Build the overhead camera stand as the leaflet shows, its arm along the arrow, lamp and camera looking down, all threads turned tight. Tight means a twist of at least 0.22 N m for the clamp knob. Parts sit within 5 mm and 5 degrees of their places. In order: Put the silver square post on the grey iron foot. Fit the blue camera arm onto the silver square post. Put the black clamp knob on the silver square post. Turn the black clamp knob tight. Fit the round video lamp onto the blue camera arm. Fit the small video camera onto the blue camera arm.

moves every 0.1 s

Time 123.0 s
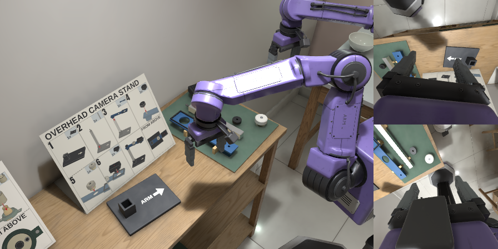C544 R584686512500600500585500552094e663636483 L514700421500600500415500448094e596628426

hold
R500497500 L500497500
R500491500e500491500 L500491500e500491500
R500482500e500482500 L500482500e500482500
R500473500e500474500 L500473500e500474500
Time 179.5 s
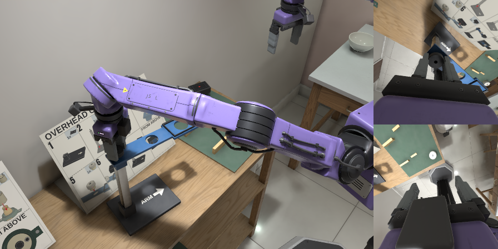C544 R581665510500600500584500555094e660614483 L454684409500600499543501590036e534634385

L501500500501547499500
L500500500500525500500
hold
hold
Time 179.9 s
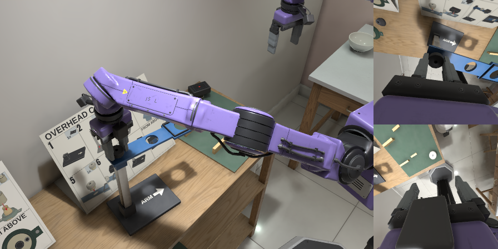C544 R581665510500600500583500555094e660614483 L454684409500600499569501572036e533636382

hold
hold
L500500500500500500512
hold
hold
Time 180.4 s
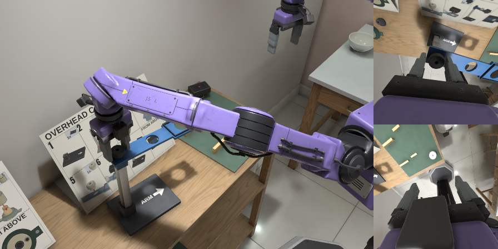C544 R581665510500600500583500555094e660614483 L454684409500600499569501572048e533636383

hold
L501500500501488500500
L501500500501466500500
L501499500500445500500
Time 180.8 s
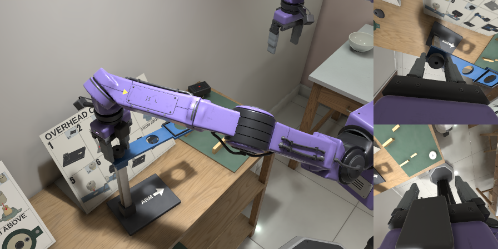C544 R581665510500600500583500555094e660614483 L454684409500600500553500585048e533635383

L501499500500433500500
L500499500500430500500
L500500500500430500500
L500500500500430500500
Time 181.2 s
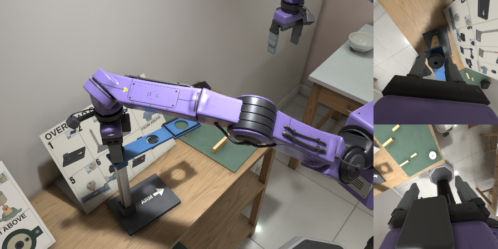C544 R581665510500600500583500555094e660614483 L454684409500600500474500597048e535632387

L500500500500430500500
L500499500500429500500
L501499500500429500500
L501499500500429500500
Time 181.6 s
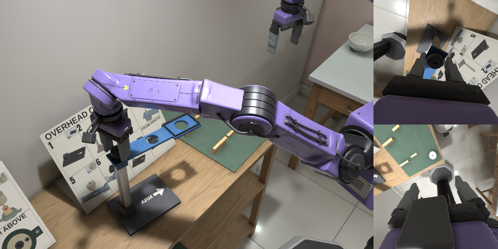C544 R581665510500600500583500555094e660614483 L454684409500600500411500546048e536630392

L501500500500430500500
L500500500500430499500
L500500500500430500500
L500500500500430500500
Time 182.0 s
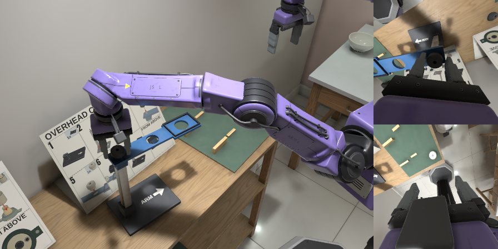C544 R581665510500600500583500555094e660614483 L454684409500600500406500466048e537629396

L500500500500430500500
L501499500500430500500
L501499500500429500500
L500499500500429500500
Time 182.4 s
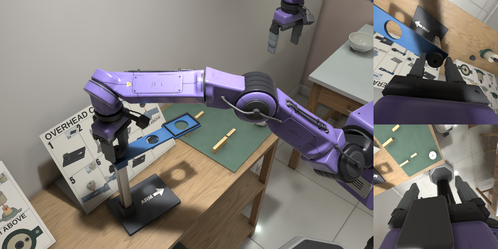C544 R581665510500600500583500555094e660614483 L454684409499600500461500408048e538628401

L500500500500429499500
L500500500500430500500
L500500500500430500500
L500500500500430500500
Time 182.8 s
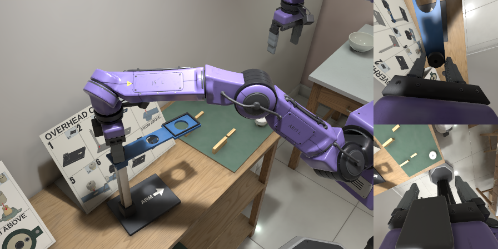C544 R581665510500600500583500555094e660614483 L453684409500600500541500409048e538629404

L501499500500430500500
L501500500500429500500e500504513
L500500500500429500500
L500500500500429500500
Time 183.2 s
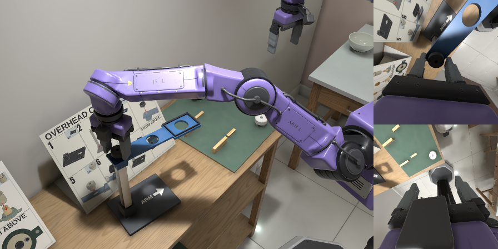C544 R581665510500600500583500555094e660615483 L454684409500600500595500469048e538630408

L500499500500430500500
L500499500500442500500
L500499500500464500500
hold
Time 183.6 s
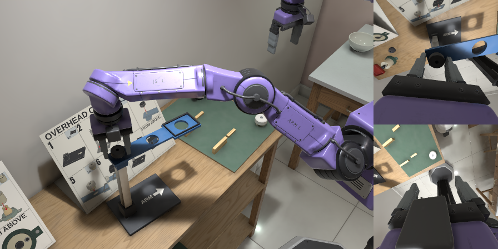C544 R581665510500600500583500555094e660615483 L454684409500600500596500530048e537631410

hold
L501500500500500500460
L501500500500500500460
L501500500500500500464
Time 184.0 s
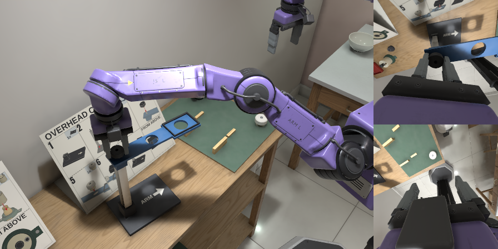C544 R581665510500600500584500555094e660615483 L454684409500600500595500531036e538631410

hold
L500500500500513500500
L500500499500535500500
L500500499500555500500
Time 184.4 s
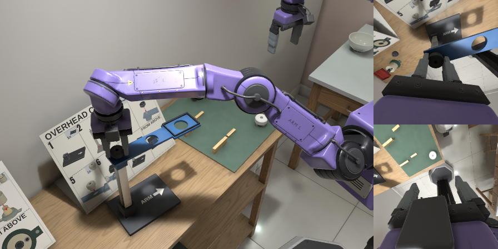C544 R581665510500600500584500555094e660615483 L454684409500600500600500509036e538631410

L500500500500566500500e500497495
L500500500500569500500
L499500500500570500500
L499500500501571500500
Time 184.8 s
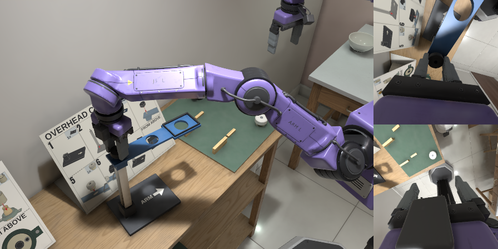C544 R581665510500600500583500555094e660614483 L454684409500600499576499435036e538630408

L500500500501571500500
L500500500501571500500
L500500500501571500500
L500500501501571500500e499499490
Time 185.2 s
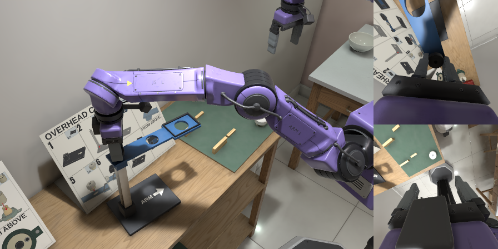C544 R581665510500600500583500555094e660614483 L454684408500600499503499400036e538629404

L500500501501570500500
L500500501501570499500
L500501501502570499500
L500500501502571499500
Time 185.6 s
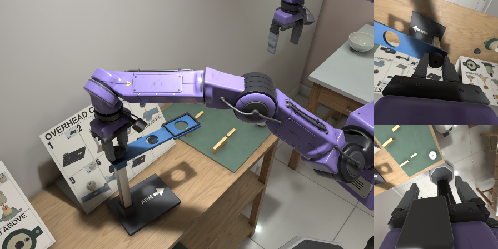C544 R581665510500600500583500555094e660615483 L454684409499600499429499430036e537629400

L500501500502571499500
L501500500501571499500
L501501500501571499500
L501501501501571499500
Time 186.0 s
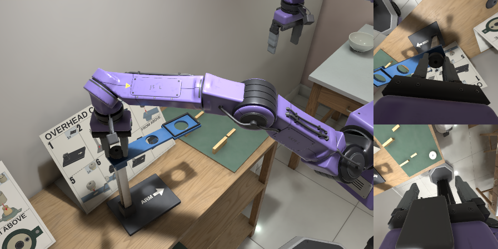C544 R581665510500600500583500555094e660615483 L453684409499600500400499506036e537629395

L501501501501570499500
L501501500500570499500
L501501500500570499500
L501501500500571499500
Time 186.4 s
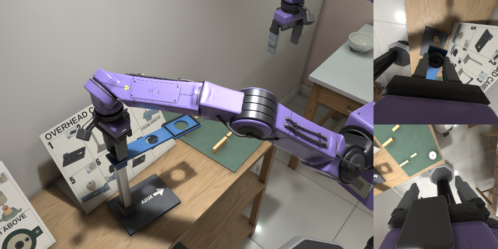C544 R581665510500600500584500555094e660615483 L454684409500600500436500577036e536631390

L500501500500571499500
L500501500500571499500
L500501499500570499500
L500501499500570499500
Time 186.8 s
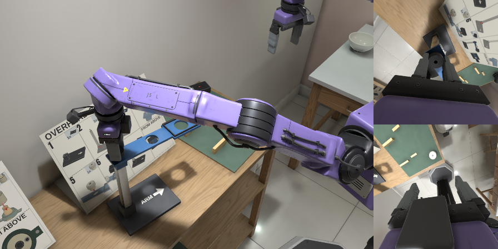C544 R581665510500600500584500555094e660615483 L454684409500600499514501599036e534633386

L500501499500570499500
L500501500500558499500
L500501500501536499500
L500501500501516500500
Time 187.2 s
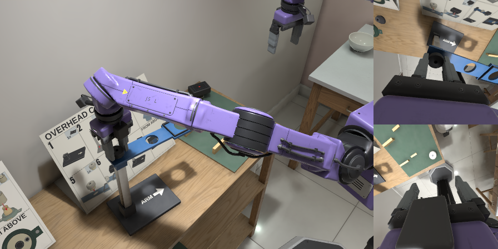C544 R581665510500600500584500555094e660615483 L454684409500600499568501573036e533636383

hold
hold
hold
L500500500500500499512
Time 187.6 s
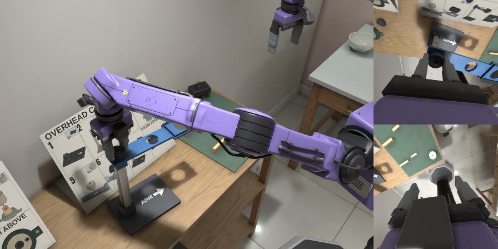C544 R581665510500600500583500555094e660615483 L454684409500600499570501572036e533636382

hold
L500500500
hold
L501499500501496500500
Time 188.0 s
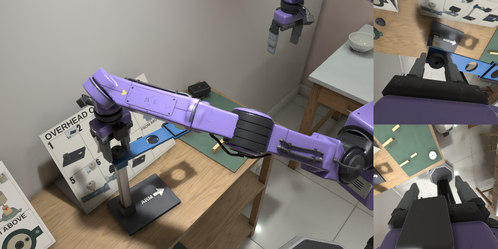C544 R581665510500600500583500555094e660615483 L454684409501600499570500572048e533637382

L501499500501477501500
L500500500500454501500
L500500500500437500500
L500500500500431500500
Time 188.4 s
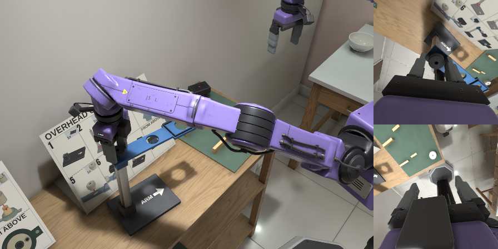C544 R581665510500600500583500555094e660615483 L454684409500600500525500597048e534635384

L500499501500430500500
L500499500499430500500
L501500500500430500500
L501500500500430500500
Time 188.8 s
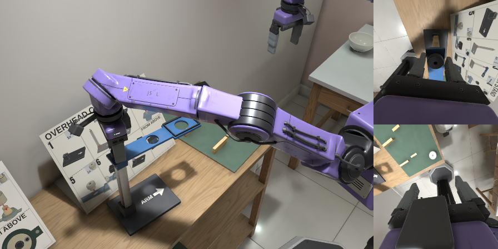C544 R581665510500600500583500555094e660615483 L454684409500600500446500584048e535632389

L501500500500430500500
L500500500500429500500
L500499500500429500500
L500499501500430500500
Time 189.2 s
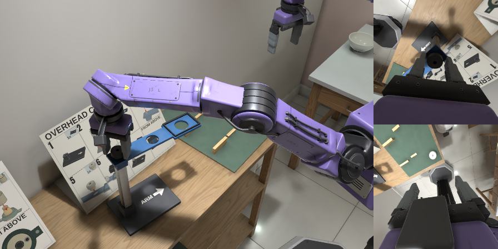C544 R581665510500600500583500555094e660615483 L454684409500600501401500517048e536630393

L500500500500430500500
L500500500500430500500
L500500500500429500500
L501500500500430499500
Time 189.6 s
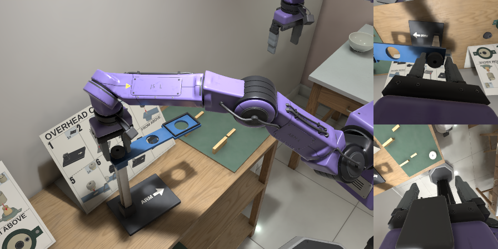C544 R581665510500600500583500555094e660615483 L453684409500600501421500439048e537629398

L501499500500430499500e502500517
L501500500500430500500
L500499500499429500500
L500500500500429500500
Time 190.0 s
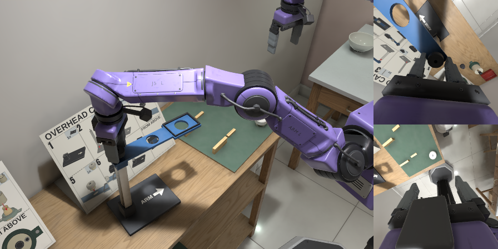C544 R581665510500600500583500555094e660614483 L454684409500600500491500400048e538629403

L500500499500430500500
L500500500500430500500
L500500500500430500500
L500499500500429500500
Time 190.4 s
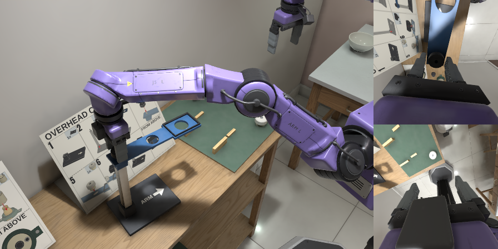C544 R581665510500600500583500555094e660614483 L453684409500600500567500426048e538630406

L500499500500429500500
L501499500500430500500
L501500500500430500500
L501500500500434500500e500504510
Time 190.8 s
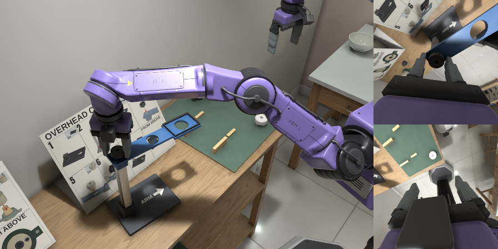C544 R581665510500600500583500555094e660614483 L454684409500600500600500499048e538630409

L500500500500452500500
hold
hold
L500500500500499500460
